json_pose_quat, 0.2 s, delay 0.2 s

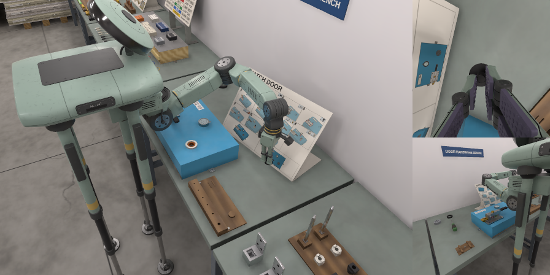R 555 -372 127, 2 -1 -100, -87 -49 -1, 11. Base. Camera -72 -1060 1042, 34 66 -67, 89 -45 0
{"arm": {"position": [0.555, -0.372, 0.127], "rotation": [0.001, 0.864, -0.503, 0.009], "gripper": 0.011}, "base": [0.000, 0.000, 0.000]}

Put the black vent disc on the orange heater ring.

{"arm": {"position": [0.471, -0.303, 0.147], "rotation": [0.003, 0.781, -0.624, 0.004], "gripper": 0.007}}
